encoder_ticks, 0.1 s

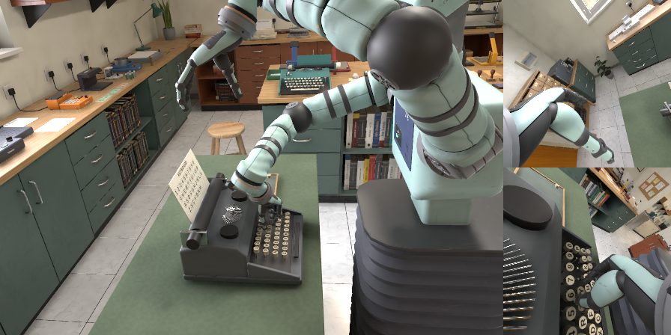R joints 73 17 -78 73 135 -135 -106, 412 -36 81, 9 10 -99, -66 -74 -14, 13, tips 12 21 105, 12 55 106, 6 37 58. L joints 138 72 -99 97 134 -115 115, 469 241 544, 0 0 -100, -87 -50 0, 81, tips 13 10 103, 18 -89 104, 3 -90 105. Torso joints 321. Base. Camera 306 888 746, 14 -88 -46, -99 -12 -7
2884,2240,1164,2883,3579,518,838,13,12,21,105,12,55,106,6,37,58,3620,2866,923,3156,3570,741,3357,81,13,10,103,18,-89,104,3,-90,105,321,0,0,2048

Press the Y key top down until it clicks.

2884,2239,1164,2883,3579,518,838,14,12,21,104,13,56,105,5,37,60,3620,2866,923,3156,3570,741,3357,81,13,10,103,18,-89,104,3,-90,105,321,0,0,2048
